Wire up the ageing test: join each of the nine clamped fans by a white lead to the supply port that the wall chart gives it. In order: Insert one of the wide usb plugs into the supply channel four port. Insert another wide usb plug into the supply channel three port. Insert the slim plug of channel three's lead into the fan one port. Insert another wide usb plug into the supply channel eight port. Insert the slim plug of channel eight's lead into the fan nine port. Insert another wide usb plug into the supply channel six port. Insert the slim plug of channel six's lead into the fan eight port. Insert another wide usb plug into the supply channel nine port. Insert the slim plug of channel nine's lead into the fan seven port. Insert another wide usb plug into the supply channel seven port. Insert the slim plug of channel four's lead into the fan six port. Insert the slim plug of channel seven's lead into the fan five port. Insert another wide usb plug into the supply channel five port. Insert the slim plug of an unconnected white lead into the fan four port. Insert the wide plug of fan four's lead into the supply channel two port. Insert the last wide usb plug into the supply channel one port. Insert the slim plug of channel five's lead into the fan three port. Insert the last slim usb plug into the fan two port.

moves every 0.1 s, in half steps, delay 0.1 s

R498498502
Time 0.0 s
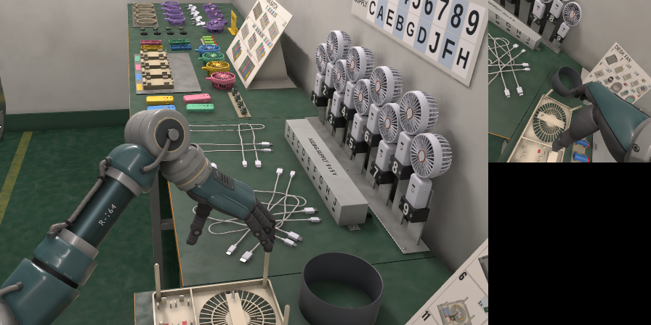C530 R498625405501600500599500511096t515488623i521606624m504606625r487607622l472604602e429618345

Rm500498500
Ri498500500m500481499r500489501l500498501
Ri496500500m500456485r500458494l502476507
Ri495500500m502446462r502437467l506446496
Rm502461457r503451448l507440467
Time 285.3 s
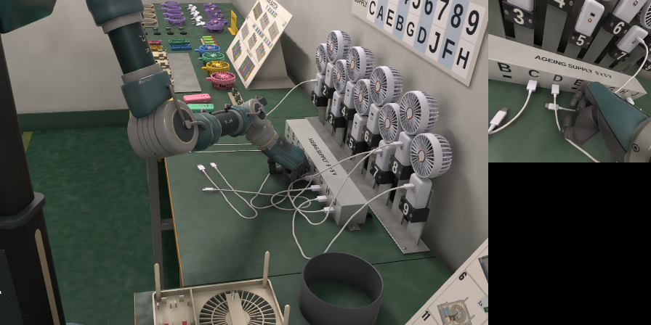C530 R534668523505597524599499483012t518528605i518565607m506544574r490540566l478539560e466599445

Ri499505501
Rt499495502
Ri499505501
R500502498t499498501i500500501r500500499
R496502500t500502500i501496499m500500498r500500498l501501498
R494502505t500506499i501493497m500500497r500500497
R493502513t500507498i501493497m500500497r500500497l501500497
R494502520t500498502i499505502m500500502r500500502l500499501
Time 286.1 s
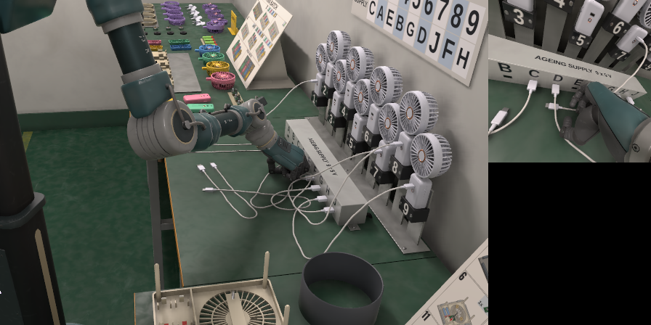C530 R534668523505597524599499483010t518529605i518562606m506544572r490540564l479540558e466599445

R494502522m500500502r500500502l500500502
R494502520t500494503i499506502m500500502l500500502
R493504517t501495502m500500501r500500501
R493504515t501495502i500502500
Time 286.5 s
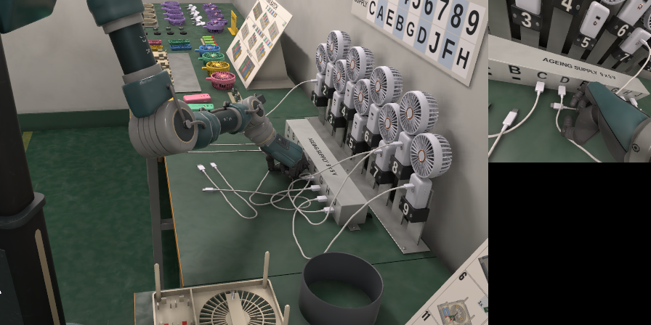C530 R533668527505597524599499483011t517529606i517566608m506544573r490540565l479539559e466600448

Rt501495502
hold
hold
R494508499t500497501i500501500
Rt501502500i501497499m500500499r500500499l500500499
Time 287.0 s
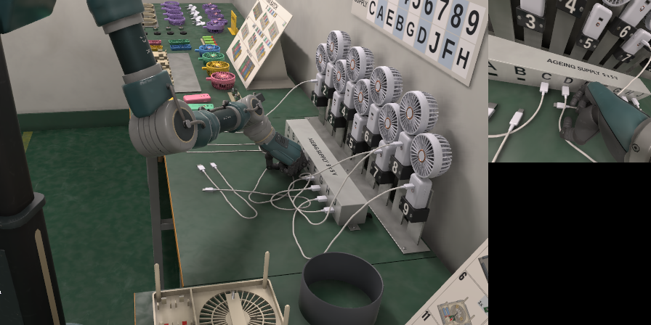C530 R533668528505597524599499483014t517527606i517567607m506543574r491540566l479539559e465601450

R492508497t501506499i501493498m500500497r500500497l500500497
Rt501508499i501491497
R497506490t501507498i501492497m500500497r500500497l501501497
R498504480t501507499m500500497r500500497
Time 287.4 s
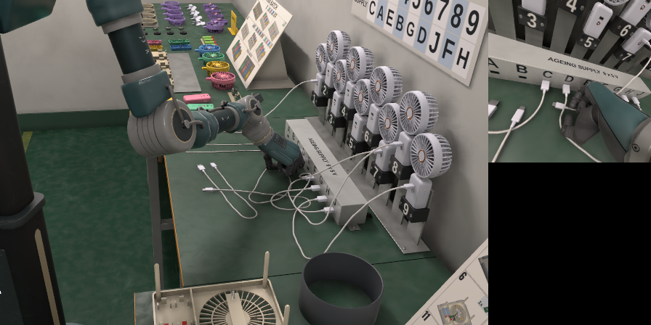C530 R532668528505597524599499484005t518532604i519559605m506543571r491540563l479539557e465601450

R497502468t500506499i500496499m500500497l501501498
R493498461500500500500t500504500i501496500m500500497r499500497l500500498
R489494459500498502500t500504500i501496500m500500497l500500498e501484460
R489486465500492500500m500500497r500501497l500500498
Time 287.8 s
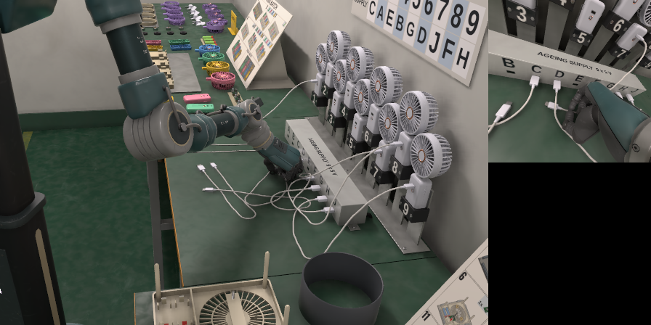C530 R531669522504597524599500484000t519539603i520554604m506543567r490540560l479540554e464600445

R490476475500482500500i500498501m500500497l500501498
R487468485500472500500t500503499i500496500m500501498r500501498
R486474495500468500500t499501503i499499503m500500510r500499508l500499507
Ri500498503l500498508
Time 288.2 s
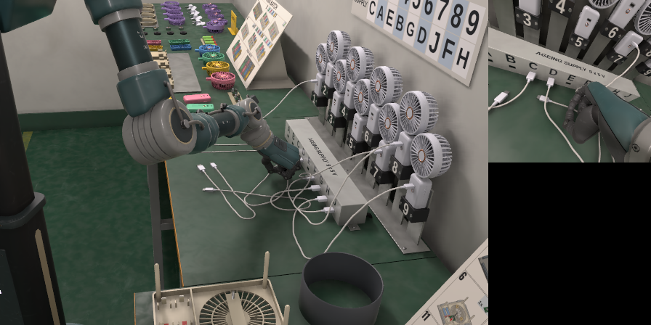C530 R529663517500597524600500499000t519540604i520552606m506544564r490541558l479541552e466595434

R496498502t499503502
R498500502t500502499i500498499m500501502
R501500506500502500500t500503498i500497498m500500498r500501498l500500498
R505502514500506500500m500500497r500500497l501500497
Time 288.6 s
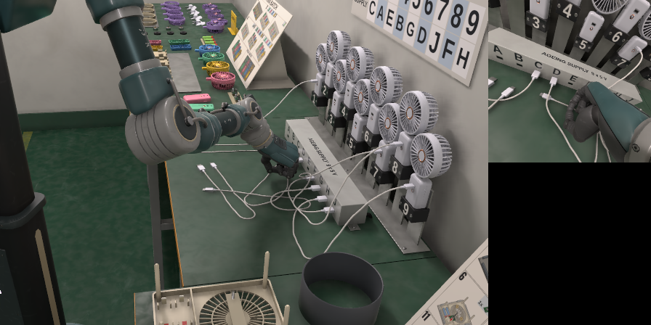C530 R528663517499597524600500504000t517541607i519552608m507544574r490540566l478539560e468593432

R512504529500510498500m500500497r500500497
R517506540500514498500m500500497r500501498l501501498
R517506540502512500500m500500497r500501498
R512504529502510500500l500501499
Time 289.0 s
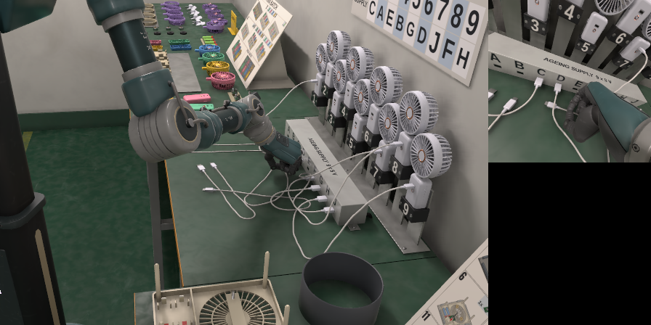C530 R531664524501597524600500496000t517541606i519552608m507544570r491541562l479540556e468596439

R505500514l500500499
R500500504
hold
R498498500
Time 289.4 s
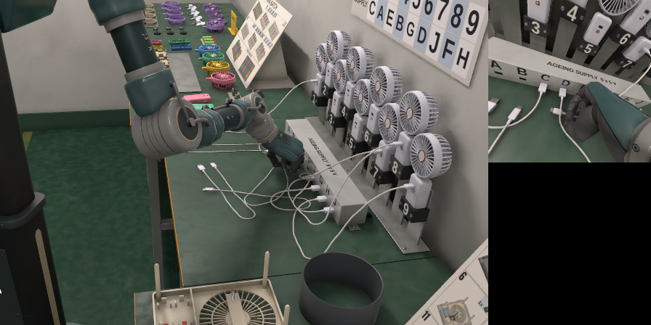C530 R533665527502597525600500493000t517541606i519552608m507544568r491541561l479540555e468598444

Ri501498498
hold
R498500500t500502499
R498504500i500498499
R498510498
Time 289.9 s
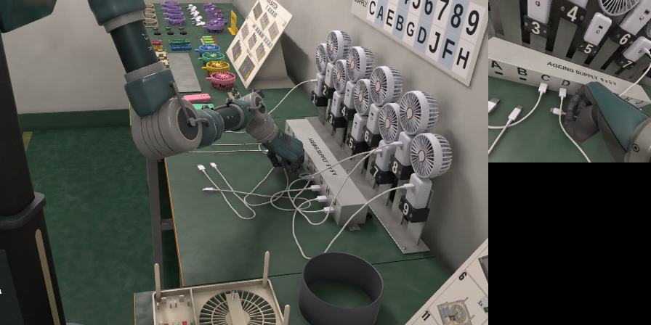C530 R533664527502597525600500493000t517541606i520552608m507544568r491541561l479540555e468598444

R498510498
R498508498
R498506500t500501499
R498506500
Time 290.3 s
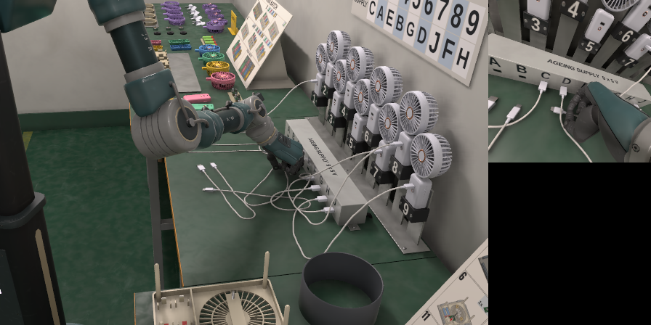C530 R533667527502597525600500493000t517541606i519552608m507544568r491541561l479540555e467598445

R498506500t501502499
R496508500t501506497i501494497r499501499
R498498500t502509495i502491494m500501498r499501498l500501498
Rt501509496m500500497r500500497
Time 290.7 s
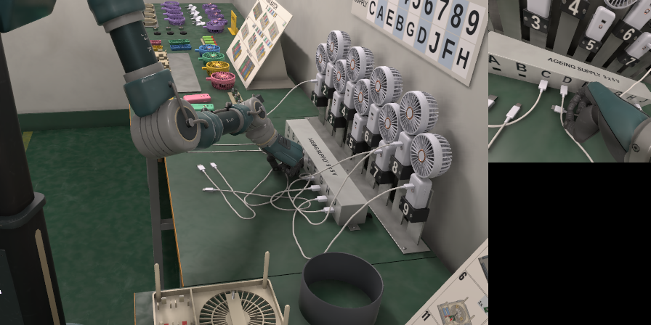C530 R533668527502597525600500493000t517541605i519552608m507544568r491541561l479540555e467599445

Rm500500497r500501497l500501498
Ri502491495m500500497l500501498
Rm500501498r500501498
Rm500501498r500501498l500500499
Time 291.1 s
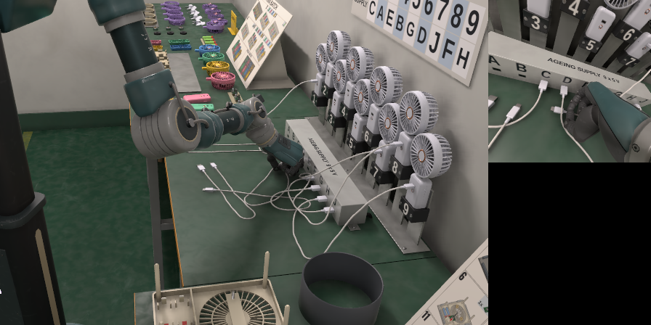C530 R533667527502597525600500493000t517542605i519551608m507544565r490542558l478541552e467599445

Rl500500499
R498502500i502491494
hold
R497502494500502500500
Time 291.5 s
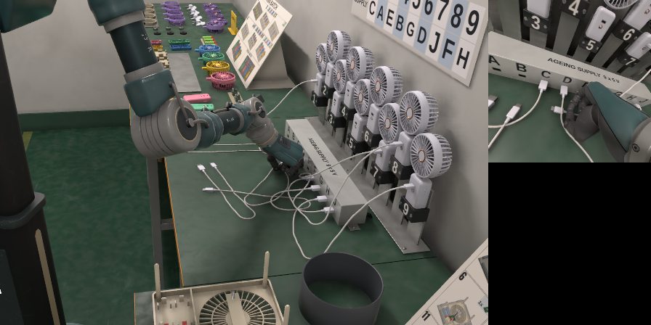C530 R533667527502597525600500493000t517542605i519551608m507545563r490543556l478542551e467599445

R497502486500504500500
R496502478500506500500
R496502474500506500500
R496502474498506498500
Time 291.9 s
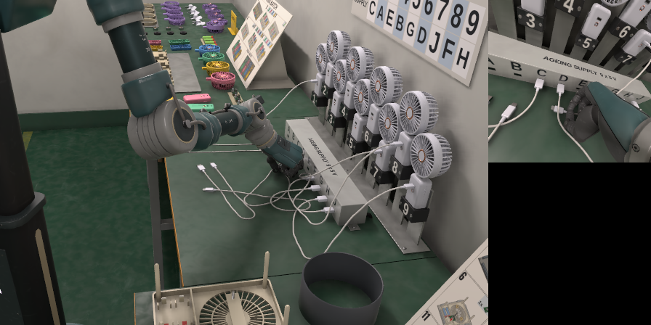C530 R533668524503597525599500490000t518542605i519551608m507545563r490543556l478542551e466599444

R498500476
R497494484500502500500
R499486492
R498476498500496500500t501506497i501494496m500500502r500500502l500499501
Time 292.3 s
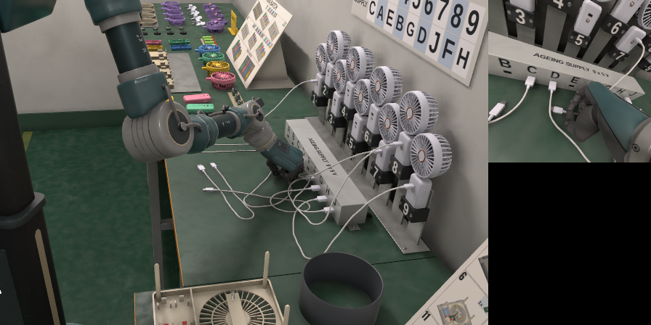C530 R533667520504597524599499488000t517542605i519551608m507545563r490543556l478542551e464598441

R496474498500490500500t501498499i500502498m500499505r500497503l501499504
R494480498500488500500t500491501i499509500m500500507r500498505l500499505
R494488498500486500500t500490501i499510500m499499508r500498508l501498506
R494496499500490500500
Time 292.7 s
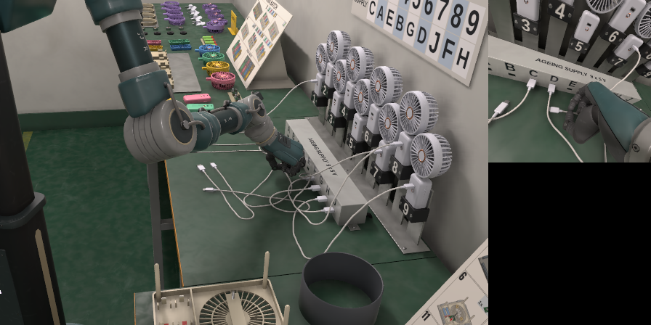C530 R532663520502597525600499494000t518537606i519557607m507544569r490541560l478540555e466596438

Rm500499504l501499503
R498498500m500500502
hold
Rr500500501
R500500504
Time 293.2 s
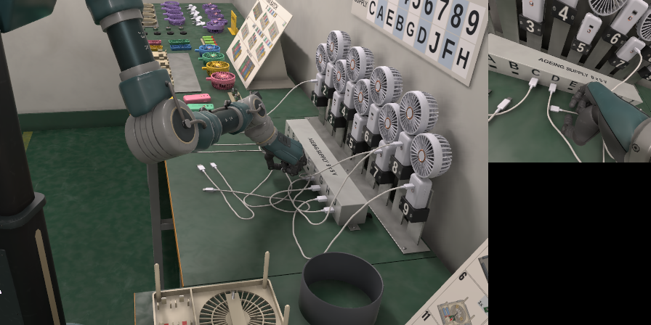C530 R531662519501597524600499498006t517532606i518562608m506543574r490540566l479539559e467595436

R499502508500498500500
R499504510
R499504510
R499504510500498500500
